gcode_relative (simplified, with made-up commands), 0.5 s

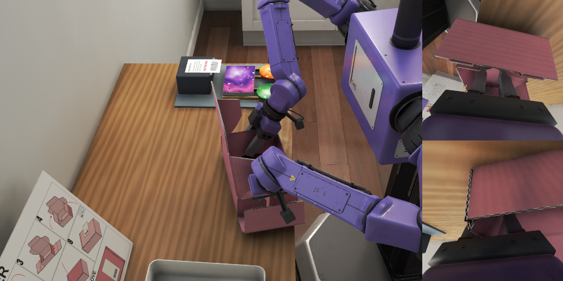R 423 -37 35, 53 2 -85, -6 100 -1, 46. L 406 188 78, -4 -44 -90, 100 4 -6, 28. Base. Camera 554 938 980, -2 -73 -68, -99 9 -7

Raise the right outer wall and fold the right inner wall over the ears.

T1 G91 G1 X1.5 Y-9.6 Z-3.3 A-1.2 B-1.0 C-0.5 S5.9
T2 G91 G1 X0.0 Y0.0 Z0.0 A0.0 B0.0 C0.0 S28.7
